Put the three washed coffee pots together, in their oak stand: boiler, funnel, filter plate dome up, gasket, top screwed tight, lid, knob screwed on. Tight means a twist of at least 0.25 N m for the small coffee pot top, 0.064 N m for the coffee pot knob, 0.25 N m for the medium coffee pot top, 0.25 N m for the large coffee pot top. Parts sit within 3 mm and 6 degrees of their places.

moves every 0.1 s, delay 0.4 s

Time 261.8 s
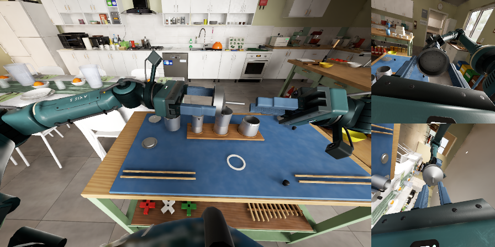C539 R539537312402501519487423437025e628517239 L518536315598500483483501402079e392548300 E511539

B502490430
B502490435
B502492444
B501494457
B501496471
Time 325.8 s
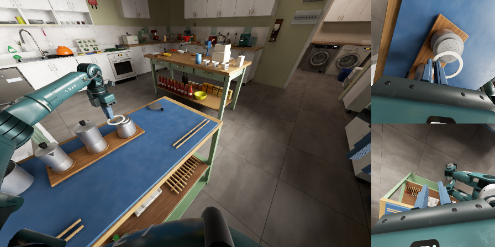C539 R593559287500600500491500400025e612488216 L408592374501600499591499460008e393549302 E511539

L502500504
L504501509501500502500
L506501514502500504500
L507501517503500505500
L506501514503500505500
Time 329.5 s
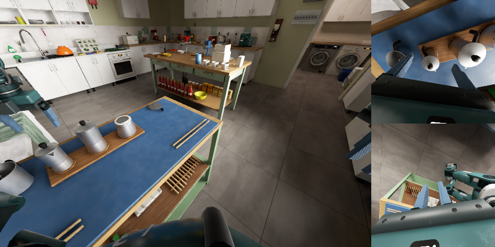C539 R593559287500600500491500400025e612488216 L366574332497600502594502534104e369541262 E511539

L474530471499488499500
L481529479499491499500
L488521487500494500500e501502490
L494513493
hold
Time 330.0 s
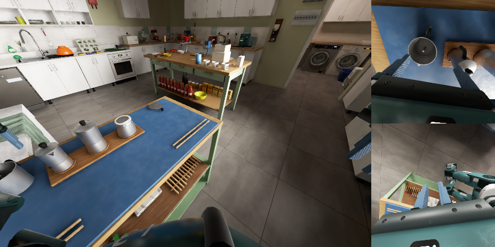C539 R593559287500600500491500400025e612488216 L346584310499600500578500563110e367537239 E511539

hold
L500500500
hold
hold
hold
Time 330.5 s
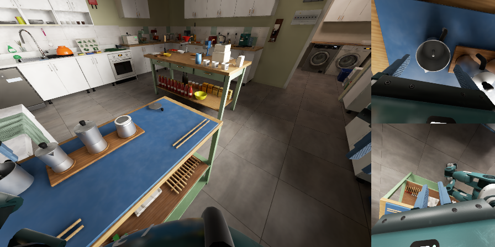C539 R593559287500600500491500400025e612488216 L342592305500600500573500569110e367537234 E511539

L499506501500499500500
L497512502
L497517502
L499518500
L500515500
L500510500
hold
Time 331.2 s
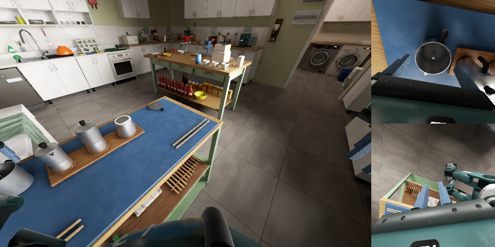C539 R593559287500600500491500400025e612488216 L341596305500600500572500569110e367537235 E511539

L500501500
hold
L500500500500500500460
L500500500500500500460
L500500500500500500460
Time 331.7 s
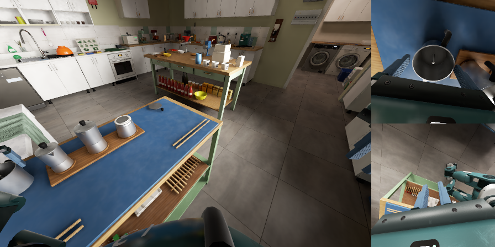C539 R593559287500600500491500400025e612488216 L341601305500600500572500569110e367538236 E511539

L500500500500500500460
L500500500500500500490
L500500500500500500490
L500500500500500500490
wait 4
L500493500
L500485500
L500470500e500502498
L500457500
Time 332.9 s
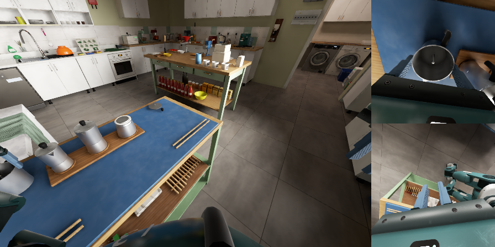C539 R593559287500600500491500400025e612488216 L341602305500600500572500569094e367538236 E511539

L500445501
L500440501
L500438500e500488511
L500442499e501481511
L501452500e502479510
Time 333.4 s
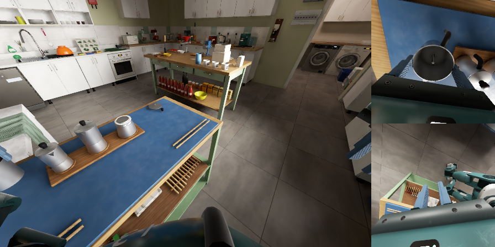C539 R593559287500600500491500400025e612488216 L341587305500600500572500569094e367538235 E511539

L500463501e502480510
L500475501e502485507
L500486500e501492504
L500493500e501497500
hold
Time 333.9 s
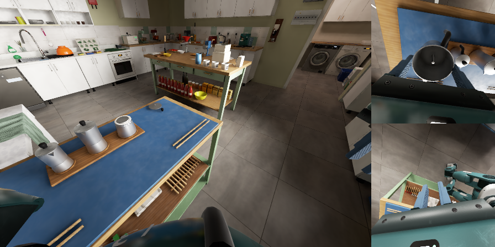C539 R593559287500600500491500400025e612488216 L341557305500600500572500569094e368529241 E511539

hold
L500500500
hold
B504498500
B510494500
B517490500
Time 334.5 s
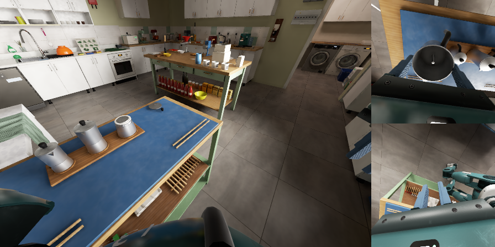C539 R593558287500600500491500400025e612488216 L341553305500600500572500569094e368526241 E511539

B524485500
B531481499
B537478499
B543475499
B548472500
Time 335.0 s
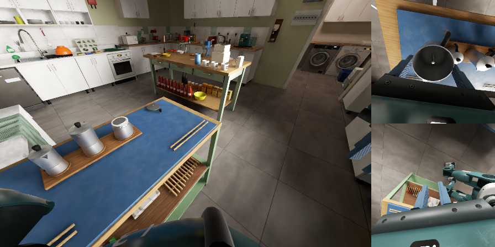C539 R593558287500600500491500400025e611488215 L341553305500600500572500569094e368526240 E511539

B552469499
B556466499
B559464499
B561464499
B562464499
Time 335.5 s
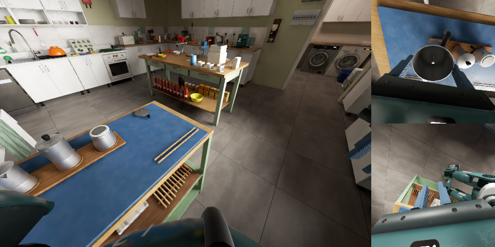C539 R593558287500600500491500400025e610488214 L341553305500600500572500569094e366526239 E511539

B562463499
B562463500
B560464499
B558465499
B554467499
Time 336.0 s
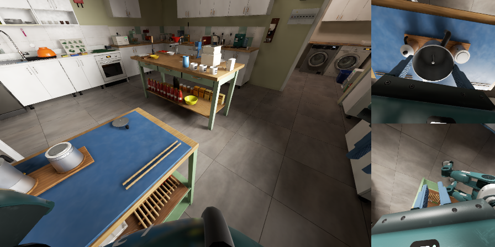C539 R593558287500600500491500400025e610488213 L341553305500600500572500569094e366526239 E511539

B550470500
B546473499
B542476499
B535479499
B529482500
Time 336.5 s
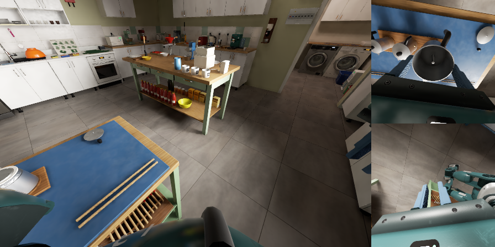C539 R593559287500600499491499400025e610488214 L341553305500600500572500569094e366526239 E511539

B522486500
B516491500
B508496500
hold
hold
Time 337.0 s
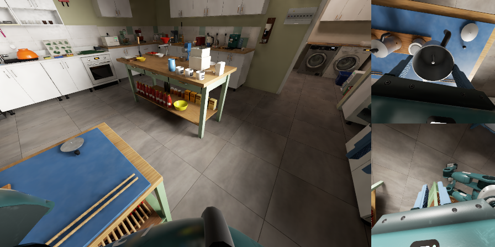C539 R593559287500600500491500400025e611488215 L341553305500600500572500569094e367526240 E511539

hold
hold
hold
hold
hold
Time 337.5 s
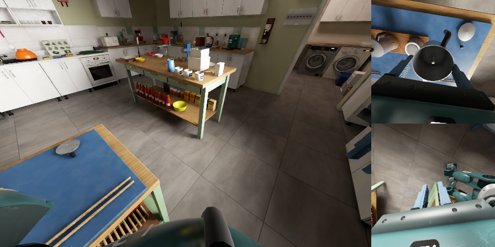C539 R593558287500600500491500400025e612488216 L341553305500600500572500569094e369526242 E511539

L501503495500496500500e502494491
L503507488500490500500e504487482
L505514477500481500500e509480467
L507522468500474500500e512483458
L509529460500468500500
L510532457500465500500
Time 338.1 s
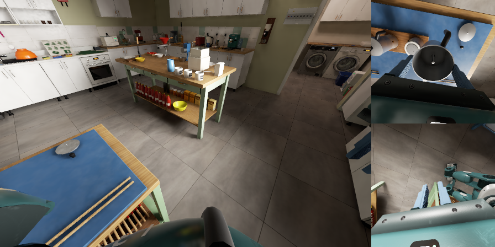C539 R593558287500600500491500400025e612488216 L341554304500600500570500572094e369525240 E511539

L509527463500470500500e513501463
L507521473500477500500e509506474
L504514484500486500500
L502508491499493500500
L501503496499497500500
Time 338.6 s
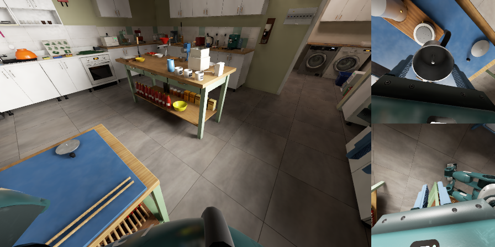C539 R593558287500600500491500400025e612488216 L345568286500600500524500597094e375519219 E511539

L500500499
hold
hold
hold
hold
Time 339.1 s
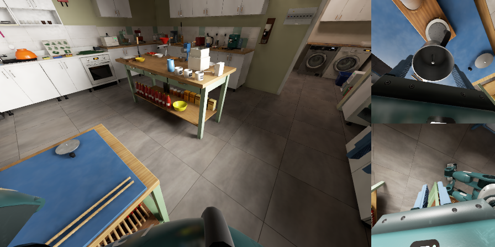C539 R593558287500600500491500400025e612488216 L346574279500600500505500600094e378520211 E511539

hold
hold
hold
L500498499
hold
L500499500
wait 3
L491500500
L481501501
L470502501
L465503501
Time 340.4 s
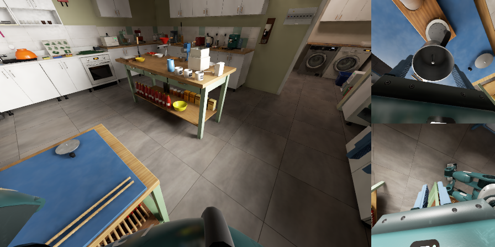C539 R593558287500600500491500400025e612488216 L346574279500600500505500600094e378520211 E511539

L472504501
L483504501
L493505501
L498507500e498506500
L500509500
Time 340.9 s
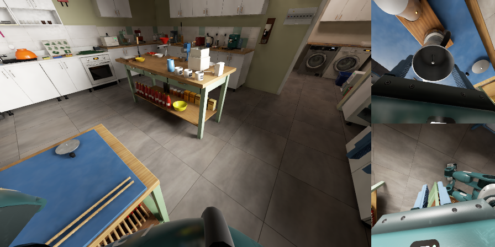C539 R593558287500600500491500400025e612488216 L333575280500600500505500600094e374521218 E511539

L500508500
L500504500
hold
L500501500
hold
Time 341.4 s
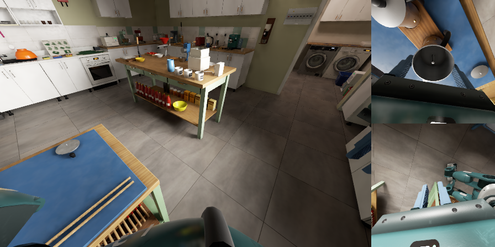C539 R593558287500600500491500400025e612488216 L330579280500600500505500600094e373523218 E511539

L500501500500504499500
L500503500500524499500
L500504501500546500500
L499505501499557500500e498509500
L499505501499558499500
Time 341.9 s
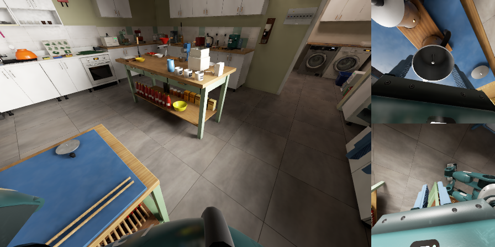C539 R593559287500600500491500400025e612488216 L330580280500600500505500600094e373524218 E511539

L499504501499558499500
L499504501500559500500
L500504501500559500500e499508498
L500504502500560500500e498509500
L500504502499559499500e499507500
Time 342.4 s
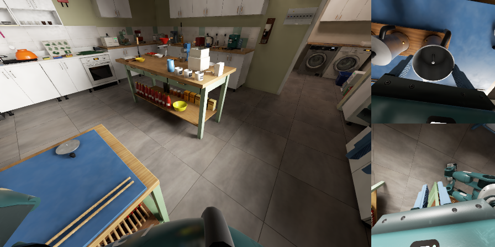C539 R593559287500600500491500400025e612488216 L330580280500600499580501561094e372526219 E511539

L500504502499559499500e499506500
L500504501499559499500e499505500
L500504501499558499500e499506500
L501504501499559499500
L501504501499559499500
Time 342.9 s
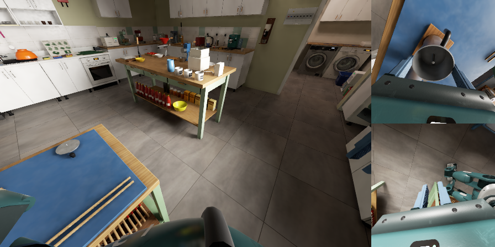C539 R593558287500600500491500400025e612488216 L330580280498600500586501449094e372530218 E511539

L501504501499560499500
L501504501499559499500e499505501
L501504501498559499500e499507501
L501504500498555499500e499506501
L501504500499536500500
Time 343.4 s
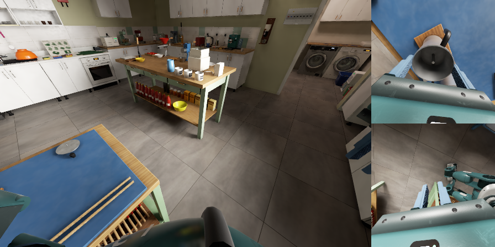C539 R593559287500600500491500400025e612488216 L330580280498600501496501400094e372531217 E511539

L501504500499514500500
hold
hold
L500500500500500500500
hold
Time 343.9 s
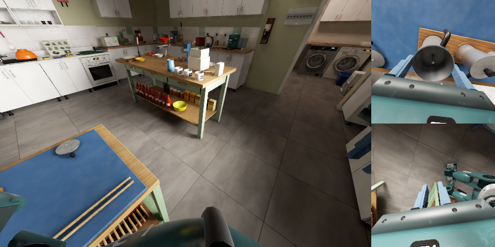C539 R593558287500600500491500400025e612488216 L330580280499600502430500429094e372533217 E511539

hold
hold
L500499500
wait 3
L500499500500500500513
L500500500
hold
hold
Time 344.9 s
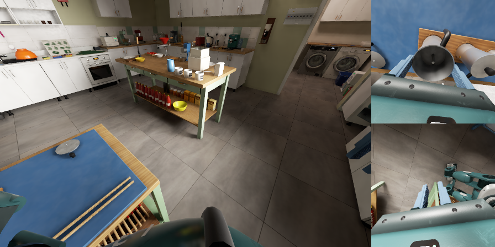C539 R593558287500600500491500400025e612488216 L330580280499600502429500429094e372533217 E511539

hold
L500497500499500500500
L500491501
L499488501
L499488501500500500476
L500492500500485500500
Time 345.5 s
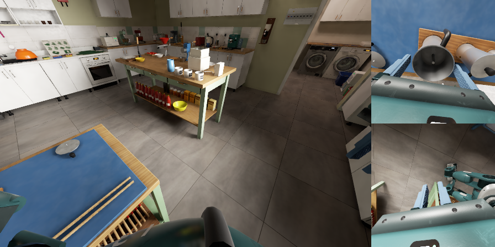C539 R593558287500600500491500400025e612488216 L330580280499600502429500429107e372533217 E511539

L500497500500461500500e500498501
L500499500500444499500
L500500500501440499500
L500500500501440500500e501498498
L500500500501440500500
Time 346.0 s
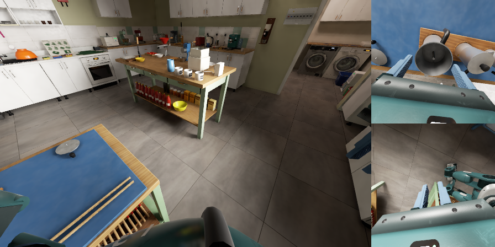C539 R593558287500600500491500400025e612488216 L330575280499600501442500419090e372531218 E511539

L500500501501440500500
L500501500501439499500e501496499
L500500500501440499500
L499500500501440500500
L500500500501440500500e502495498
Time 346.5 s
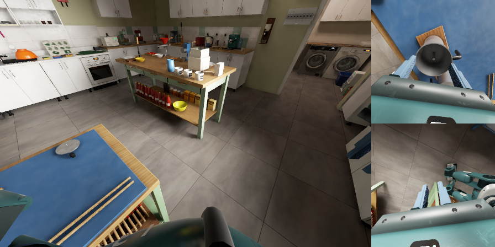C539 R593558287500600500491500400025e612488216 L330575280500600502535502406083e372530218 E511539

L501500500501440499500
L500500500501439499500e501496500
L499500500501439500500
L500500500501440500500
L500500500501440500500e502494499
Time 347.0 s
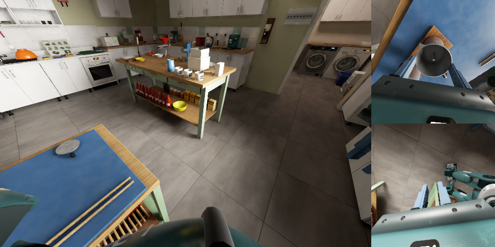C539 R593558287500600500491500400025e612488216 L330575280499600503599501489083e373527217 E511539

L500500500500440499500
L500500500501440499500
L500500500501440500500e502492501
L500500499501439500500
L500500499501440499500
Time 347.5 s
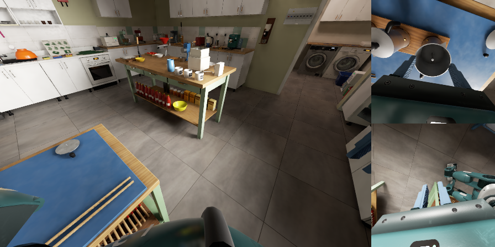C539 R593558287500600500491500400025e612488216 L330575280498600503553499585083e374523217 E511539

L500500499501439499500e502491503
L500500500501440499500
L500500500501440499500
L500500500500439499500e502490505
L500500500500440500500
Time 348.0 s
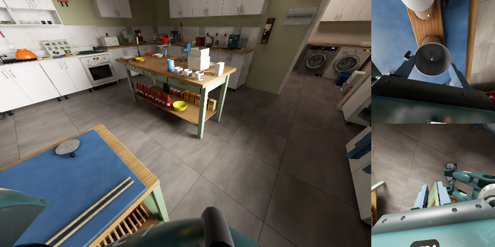C539 R593558287500600500491500400025e612488216 L330575280497600502439497579083e375517219 E511539

L500500500500455500500
L500500500500479500500
L500500500
hold
hold
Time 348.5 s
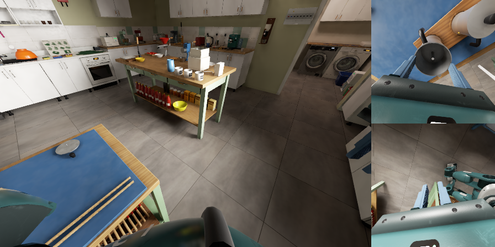C539 R593558287500600500491500400025e612488216 L330575280498600500401498483083e377512221 E511539

L500504499
L500510499
L500512499500512499500
L500511500500531499500
L499510500499545500500
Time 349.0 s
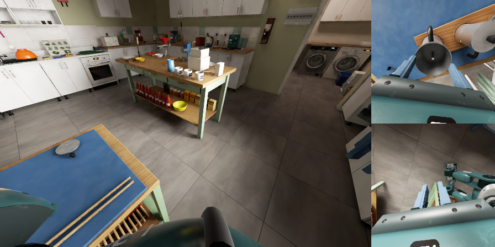C539 R593558287500600500491500400025e612488216 L330576280498600500404498473083e377512221 E511539

L500509500498549501500
L500508500498550501500
L500507500499549500500
L500507500499549500500
L500506500499549500500
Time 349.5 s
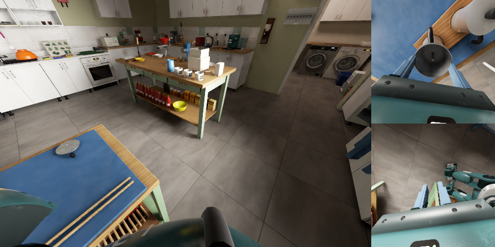C539 R593559287500600500491500400025e612488216 L330577280499600501404499528083e375515220 E511539

L500506499499549500500
L500507499499549500500
L500507499498548500500
L500506499498549500500
L500507499498549499500
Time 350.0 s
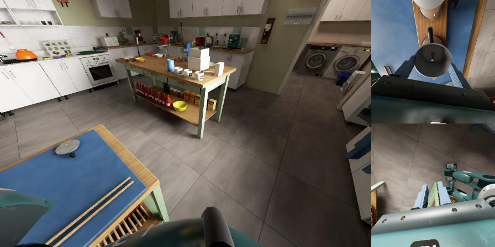C539 R593559287500600500491500400025e612488216 L330577280499600501454499589083e375517220 E511539

L500507499498548500500
L499506499497549500500
L499506499497550500500
L499507500498549500500
L499507499498549501500
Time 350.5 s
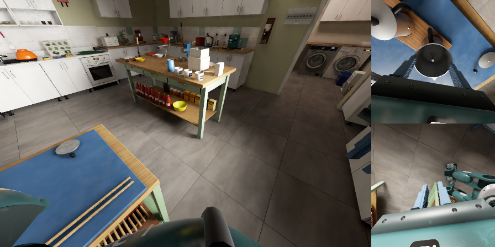C539 R593559287500600500491500400025e612488216 L330577280498600501539499592083e374520219 E511539

L499507499498549501500
L499506500498549501500
L499506500498549502500
L499506500498549502500
L499506500499549502500
